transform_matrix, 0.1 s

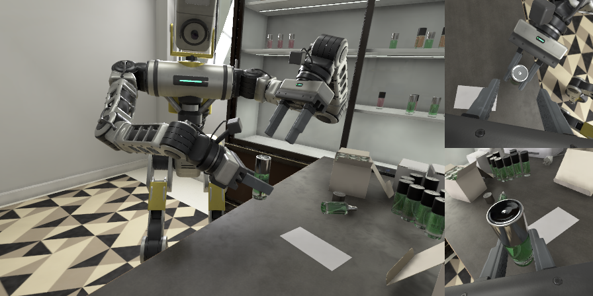R 524 166 859, -6 88 -47, 100 6 0, 31. L 509 196 971, 21 -48 -85, -92 -40 0, 56. Camera 1047 4 1088, -96 12 -27, 11 99 6
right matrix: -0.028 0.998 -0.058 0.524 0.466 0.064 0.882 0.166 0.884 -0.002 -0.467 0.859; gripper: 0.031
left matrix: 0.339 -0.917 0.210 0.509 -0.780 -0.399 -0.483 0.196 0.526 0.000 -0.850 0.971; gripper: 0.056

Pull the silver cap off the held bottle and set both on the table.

right matrix: -0.028 0.998 -0.058 0.523 0.466 0.064 0.882 0.167 0.884 -0.002 -0.467 0.858; gripper: 0.000
left matrix: 0.339 -0.917 0.210 0.510 -0.780 -0.399 -0.483 0.192 0.526 0.000 -0.850 0.965
